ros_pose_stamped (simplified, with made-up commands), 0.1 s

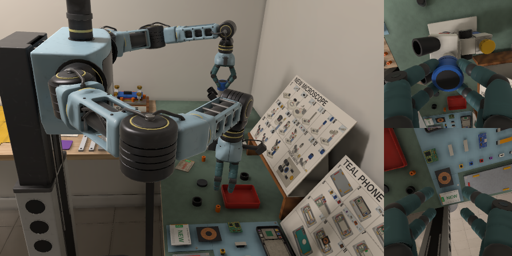R 431 -239 1023, -1 0 -100, -25 -97 0, 38, tips 19 -27 131, 19 27 131, -19 27 131, -19 -27 131. L 546 346 1092, 3 -1 -100, 99 -16 3, 23, tips 19 19 129, 19 -20 130, -19 -17 130, -19 17 129. Base. Camera 222 -912 1530, 14 88 -46, 99 -13 7
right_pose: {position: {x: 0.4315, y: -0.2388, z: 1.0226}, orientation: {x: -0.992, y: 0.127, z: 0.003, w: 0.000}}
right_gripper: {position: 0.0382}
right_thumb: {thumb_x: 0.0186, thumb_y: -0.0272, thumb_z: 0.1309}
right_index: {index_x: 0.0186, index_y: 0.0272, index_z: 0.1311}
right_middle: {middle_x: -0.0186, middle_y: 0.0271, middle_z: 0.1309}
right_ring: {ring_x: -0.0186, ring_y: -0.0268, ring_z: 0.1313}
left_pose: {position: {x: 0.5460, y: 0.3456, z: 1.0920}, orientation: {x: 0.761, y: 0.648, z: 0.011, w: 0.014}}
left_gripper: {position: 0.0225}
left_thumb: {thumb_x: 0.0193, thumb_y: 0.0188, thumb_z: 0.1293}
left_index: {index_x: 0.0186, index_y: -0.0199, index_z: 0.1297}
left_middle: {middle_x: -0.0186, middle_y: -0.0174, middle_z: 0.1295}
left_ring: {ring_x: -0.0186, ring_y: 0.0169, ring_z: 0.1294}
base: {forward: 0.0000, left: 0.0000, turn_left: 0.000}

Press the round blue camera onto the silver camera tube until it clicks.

right_pose: {position: {x: 0.4331, y: -0.2380, z: 1.0222}, orientation: {x: -0.992, y: 0.127, z: 0.004, w: 0.000}}
right_gripper: {position: 0.0376}
right_middle: {middle_x: -0.0186, middle_y: 0.0270, middle_z: 0.1309}
left_pose: {position: {x: 0.5476, y: 0.3467, z: 1.0893}, orientation: {x: 0.761, y: 0.649, z: 0.008, w: 0.013}}
left_gripper: {position: 0.0094}
left_thumb: {thumb_x: 0.0193, thumb_y: 0.0178, thumb_z: 0.1288}
left_index: {index_x: 0.0186, index_y: -0.0170, index_z: 0.1288}
left_middle: {middle_x: -0.0186, middle_y: -0.0149, middle_z: 0.1285}
left_ring: {ring_x: -0.0186, ring_y: 0.0144, ring_z: 0.1284}
